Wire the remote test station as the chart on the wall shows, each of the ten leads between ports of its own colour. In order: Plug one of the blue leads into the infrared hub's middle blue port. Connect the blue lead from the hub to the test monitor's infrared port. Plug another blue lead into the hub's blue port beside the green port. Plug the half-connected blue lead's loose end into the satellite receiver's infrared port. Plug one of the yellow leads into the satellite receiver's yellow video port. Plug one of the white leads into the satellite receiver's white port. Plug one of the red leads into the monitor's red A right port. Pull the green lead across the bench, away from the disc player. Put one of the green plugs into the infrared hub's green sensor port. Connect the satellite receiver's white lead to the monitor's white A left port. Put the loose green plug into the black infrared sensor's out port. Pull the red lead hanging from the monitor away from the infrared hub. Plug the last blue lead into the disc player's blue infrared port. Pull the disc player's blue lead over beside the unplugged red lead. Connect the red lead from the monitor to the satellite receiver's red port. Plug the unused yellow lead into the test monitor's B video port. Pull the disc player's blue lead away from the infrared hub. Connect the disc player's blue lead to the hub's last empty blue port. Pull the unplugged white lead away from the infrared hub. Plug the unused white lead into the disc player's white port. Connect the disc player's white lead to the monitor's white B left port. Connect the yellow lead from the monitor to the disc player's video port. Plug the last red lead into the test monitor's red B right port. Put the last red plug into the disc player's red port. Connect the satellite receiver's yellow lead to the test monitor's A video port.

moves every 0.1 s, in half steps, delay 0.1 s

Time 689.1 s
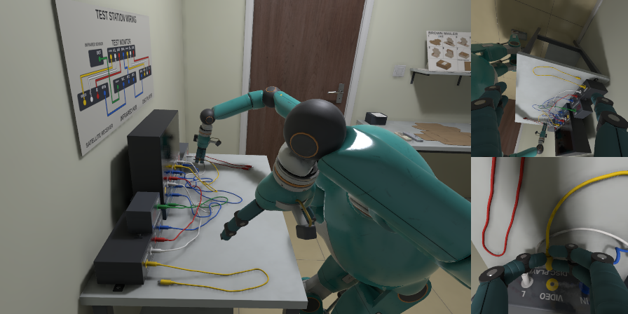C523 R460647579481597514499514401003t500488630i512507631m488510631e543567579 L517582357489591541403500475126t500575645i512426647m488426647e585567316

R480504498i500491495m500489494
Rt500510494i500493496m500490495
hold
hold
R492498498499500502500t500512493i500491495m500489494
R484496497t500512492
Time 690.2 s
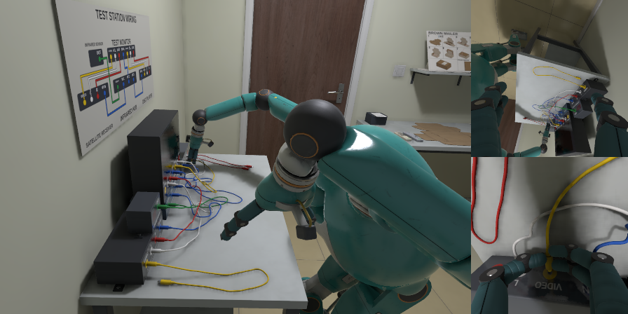C523 R452647579479597514499514401003t500488630i512507631m488510632e535569575 L517582357489591541403500475126t500575645i512426647m488426647e585567316

R490500499
R487500500
R485500500t500514491i500490493m500487492
R483498501t500515490i500488493m500486492
R481498501t500517489i500487492m500485491
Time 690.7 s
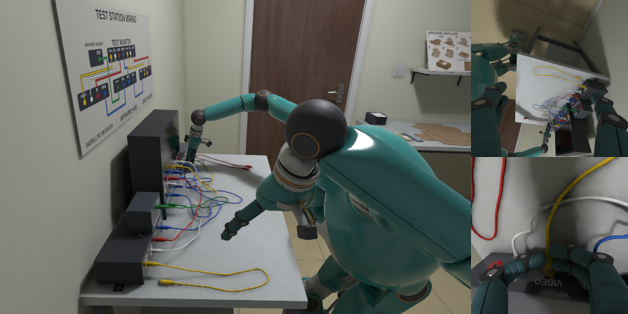C523 R450647579479597514499514401003t500488630i512507631m488510632e534570573 L517582357489591541403500475126t500575645i512426647m488426647e585567316

R479498500
hold
R496498499m500484490e499492498
R502500499
R504500499
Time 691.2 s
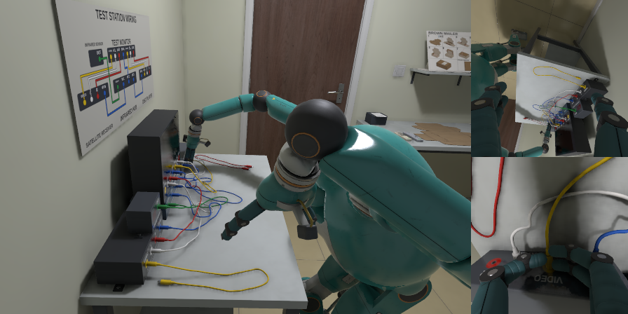C523 R448647579479597514499514401003t500488630i512507631m488510632e532570572 L517581357489591541403500475126t500575645i512426647m488426647e586567316

hold
Rt500514491i500489494m500487493
Rt500514490m500487492
Rt500515490i500489493m500486492
Rt500510493i500494495m500491494
Rt500501497i500504498m500500497
Rt500494499i500510500m500507498
Rt500493500i500511501m500508499
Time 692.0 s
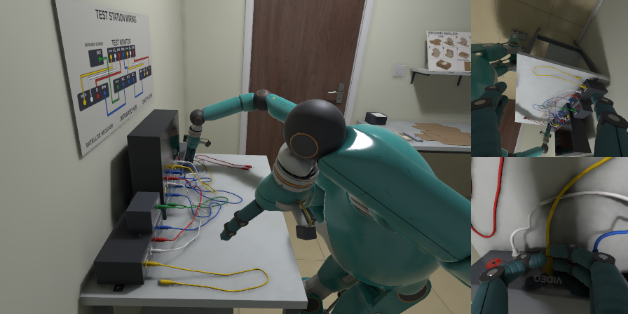C523 R449647579479597514499514401005t500487630i512509630m488511631e533569573 L517582357489591541403500475126t500575645i512426647m488426647e586567316

Rt500493500i500509501
Rt500497500i500504500
Ri500501500m500501500
R502498501t500501500
R509484498
R520468496498504499500
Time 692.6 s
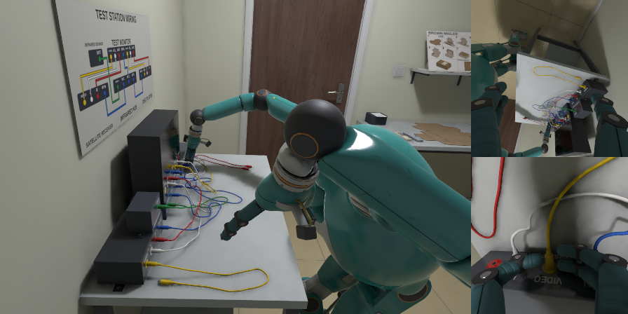C523 R449647579479597514499514401020t500481629i512518631m488518631e533569573 L517582357489591541403500475126t500575645i512426647m488426647e586567316

R537464495498516499500
R552470495498534499500
R559480497496554501500
R563488498494570500500
R561492498494578500500e529488513
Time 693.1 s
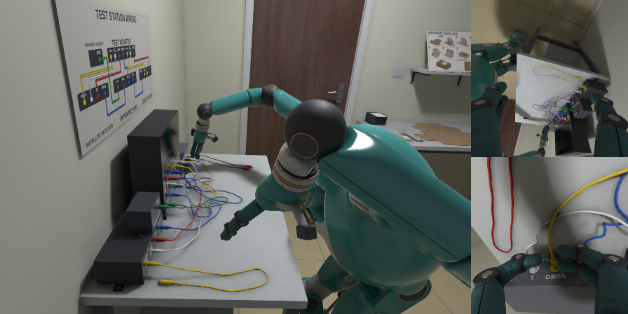C523 R460639578482597517474512404019t500481629i512518631m488518631e542564578 L517582357489591541403500475126t500575645i512426647m488426647e586567316

R555494498495580503500e524488509
R552496499495582503500e524492509
R550498500496582505500
R546498499496580505500
R544498499496580505500
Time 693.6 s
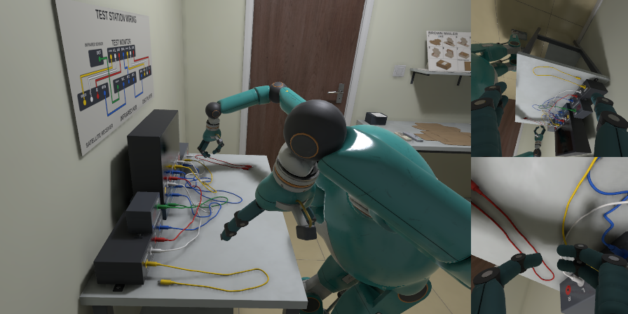C523 R476638577494598521415506448019t500481629i512518631m488518631e550562582 L517582357489591541403500475126t500575645i512426647m488426647e585567316

R545500497498582506500
R545500497500582506500
R544498499500580506500
R545498497501580504500
R545500497503580505500e523496507
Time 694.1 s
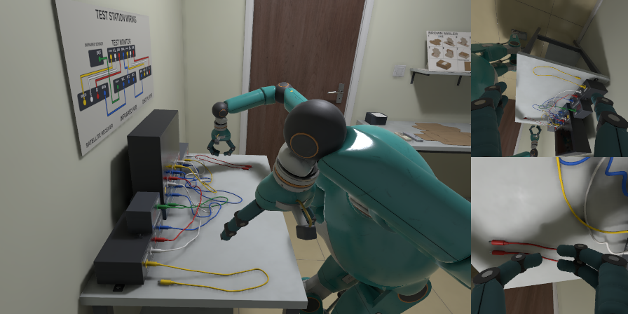C523 R489637577504598520403499523019t500481629i512518631m488518631e557563585 L517582357489591541403500475126t500575645i512426647m488426647e585567316

R545500495505580506500
R545500495505580506500
R547502495505580504500
R549502496505582504500
R552506495505580504500
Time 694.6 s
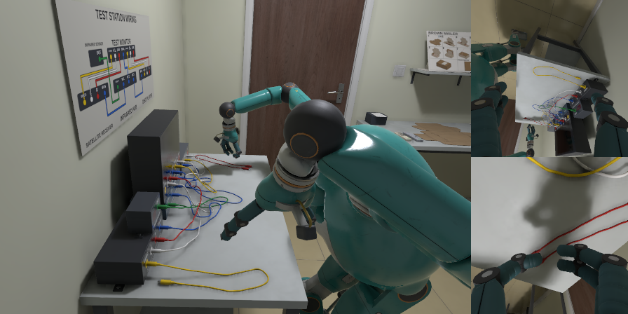C523 R502637576513598516446493584019t500481629i512518631m488518631e564563587 L517582357489591541403500475126t500575645i512426647m488426647e586567316

R554510495506578502500
R556514496506574500500
R551520497506564500500
R542526498504552499500
R530530499502534499500
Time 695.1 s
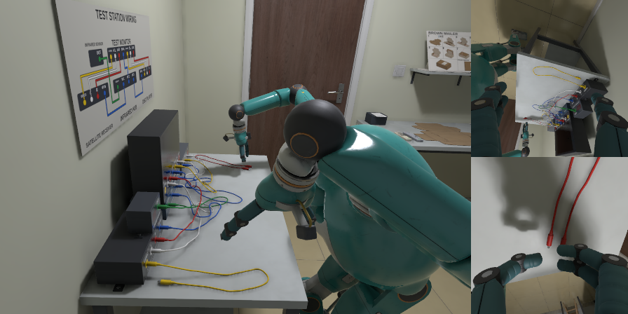C523 R517641574520597510514487598019t500481629i512518631m488518631e574565590 L517582357489591541403500475126t500575645i512426647m488426647e586567316

R517530499501518498500
R508518500500508500500
R502506501
hold
hold
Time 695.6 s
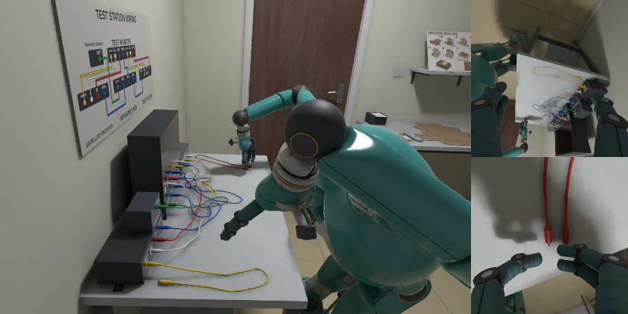C523 R521646574522597507531486594019t500481629i512518631m488518631e577566590 L517582357489591541403500475126t500575645i512426647m488426647e586567316

R496488505
R491480510500498500500
R491496510
R493516508
R498516506
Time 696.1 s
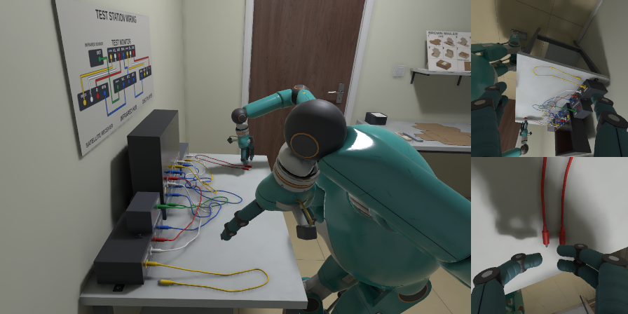C523 R520645576522597507530486594019t500481629i512518631m488518631e576566590 L517582357489591541403500475126t500575645i512426647m488426647e586567316

hold
hold
hold
R489510503499500498500
R480524504499500496500
R484536506500500494500
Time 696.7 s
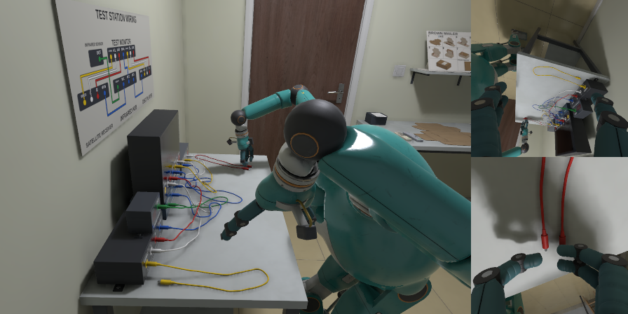C523 R519647577523597507530487594019t500481629i512518631m488518631e574566590 L517582357489591541403500475126t500575645i512426647m488426647e586567316

R490540505499500496500
R495534503
R498524499
R500512500
Rt500498502i500499500
